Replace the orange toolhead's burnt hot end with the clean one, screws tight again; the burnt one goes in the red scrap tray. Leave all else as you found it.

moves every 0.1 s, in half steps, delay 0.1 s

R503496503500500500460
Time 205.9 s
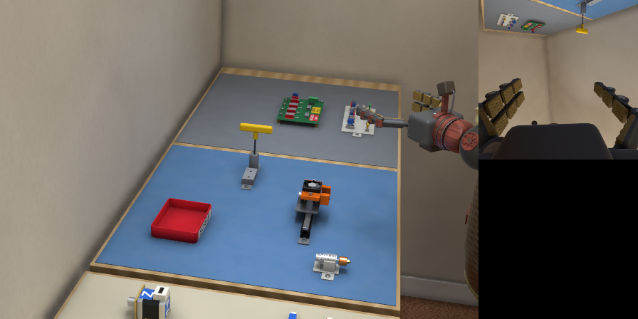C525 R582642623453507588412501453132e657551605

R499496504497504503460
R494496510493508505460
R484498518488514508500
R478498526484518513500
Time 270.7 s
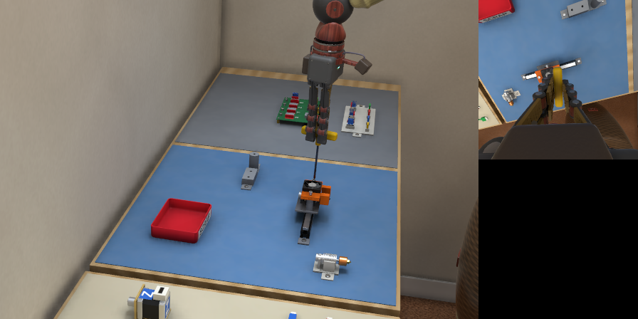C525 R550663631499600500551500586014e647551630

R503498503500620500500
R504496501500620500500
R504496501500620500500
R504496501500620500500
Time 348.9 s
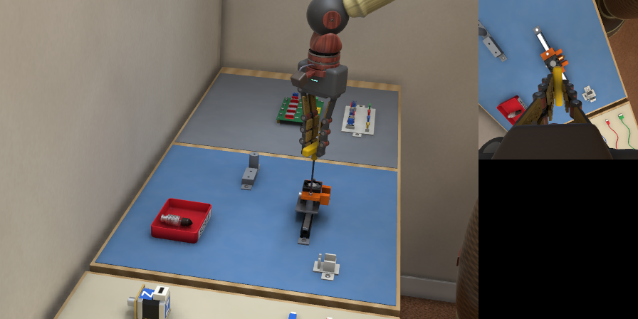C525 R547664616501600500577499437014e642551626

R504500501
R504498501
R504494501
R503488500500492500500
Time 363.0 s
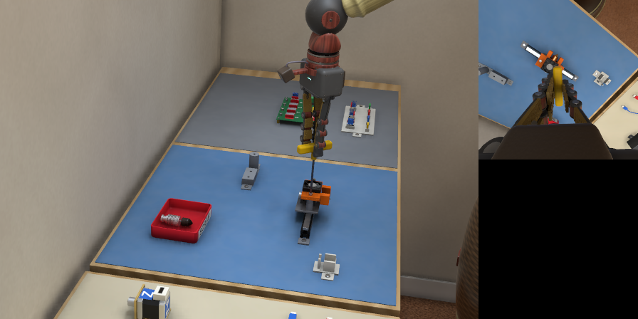C525 R547664616501600500543500410014e642551626

R503484503500468500500
R503484500500424500500
R503484503500400500500
R503486505500394500500
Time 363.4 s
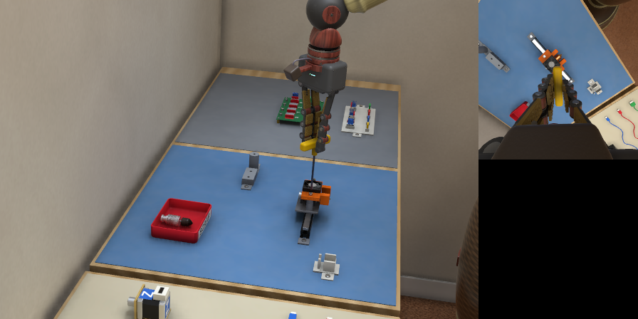C525 R547661616501600500572499431014e643551626

R505488510500394500500
R505492512500392500500
R505494515499392502500
R506496518500392500500
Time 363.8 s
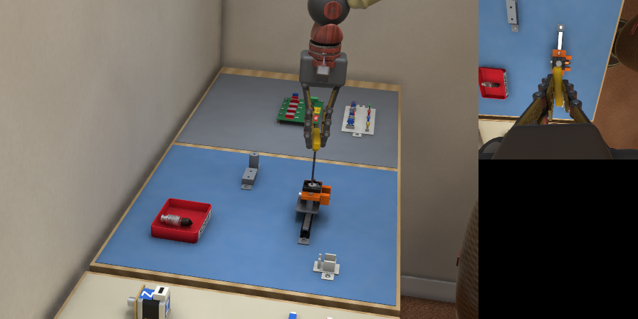C525 R547660618501600500600499503014e644550626

R506496521500392500500
R506498521502392501500
R507498522502394501500
R509496523500394500500
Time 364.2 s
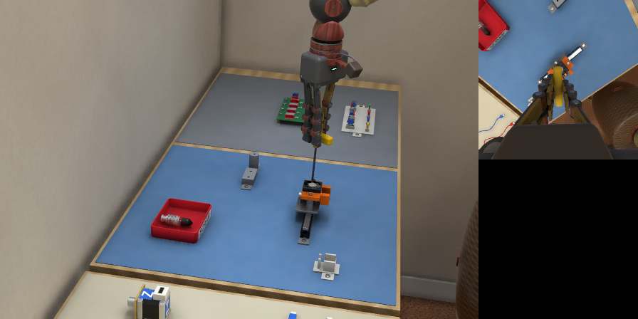C525 R548660622500600500567500574014e645550628

R507496522500392500500
R506496521502392501500
R506496521502392501500
R507496519500392500500
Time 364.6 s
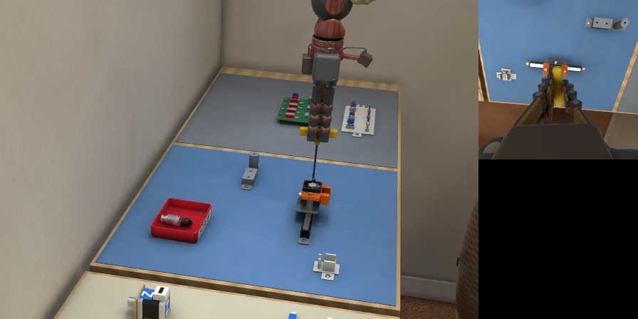C525 R549660627499600499494500600014e646549629

R506498518500392500500
R505498515502392501500
R504498514502392501500
R505500512502392501500
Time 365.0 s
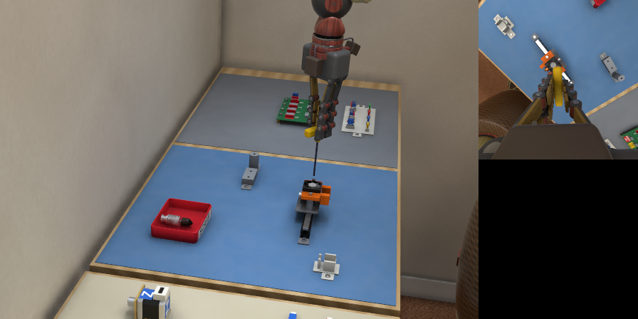C525 R549660630500600499424501565014e647549630

R505502510502392501500
R503504505502392501500
R503502503500392500500
R503502500500394500500
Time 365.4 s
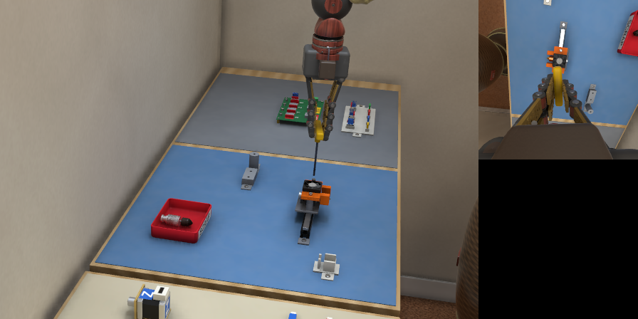C525 R550661632500600499400500491014e646549631

R503500500499424502500
R504498501499468502500
hold
R502496501500500500500
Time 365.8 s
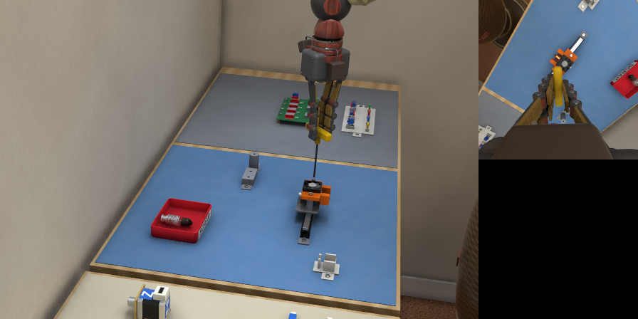C525 R550662631500600498414499449014e646550631

hold
hold
hold
R504496501
hold
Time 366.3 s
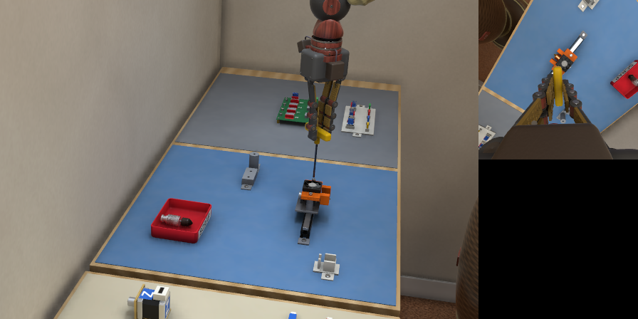C525 R549662631501600498414500449014e646550631

hold
R503500500
R503504500
R504506501
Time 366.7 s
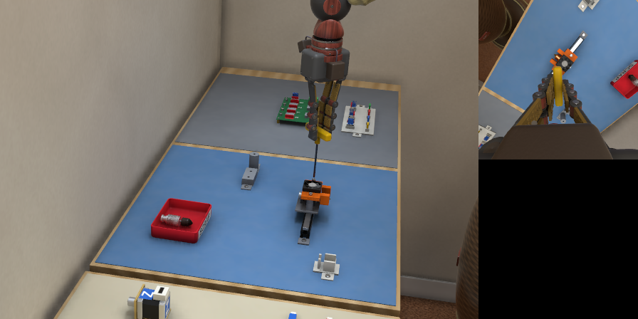C525 R549662631501600498414500449014e646550631

R504506501
hold
R503500500
hold
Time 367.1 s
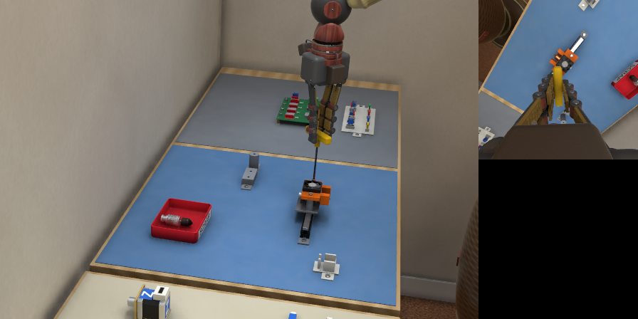C525 R550663631500600498414499449014e645550631

hold
R503500500501544498500
R500498500501590498500
R502498501501608498500
R502498501500610500500
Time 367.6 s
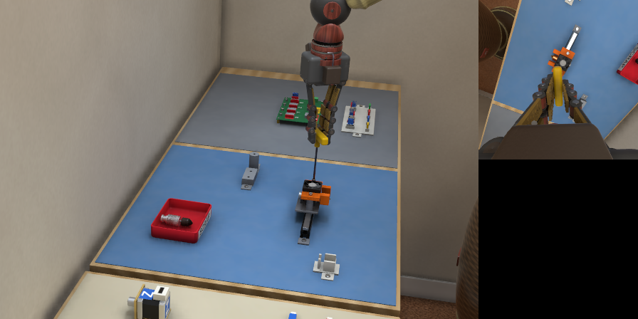C525 R549663631501600499402501479014e645550631

R503498503500610500500
R504498501500610500500
R504498501502610501500
R503498500502610501500
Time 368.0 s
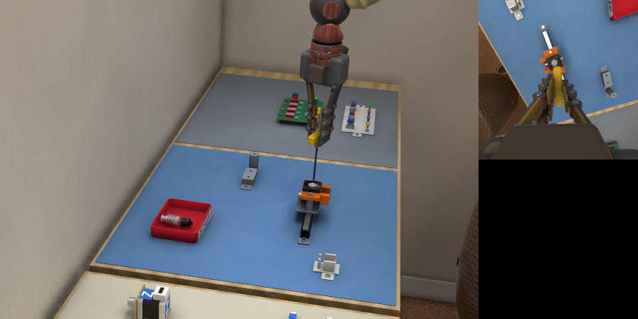C525 R549664631501600499418501557014e645550631

R502498501500610500500
R502498501500610500500
R503498503500610500500
R503498503500610503500
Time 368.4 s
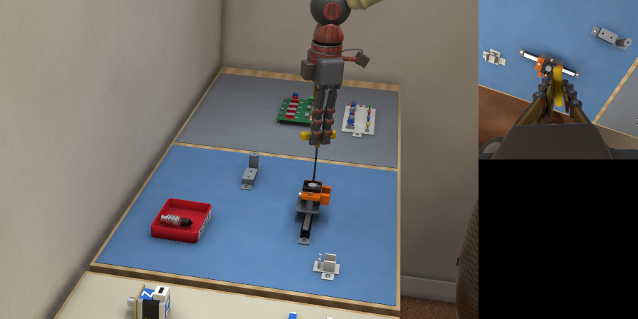C525 R549664631500600500485500599014e645550630

R504498501500610503500
R502498501500610500500
R502498501500610500500
R502498501500610500500
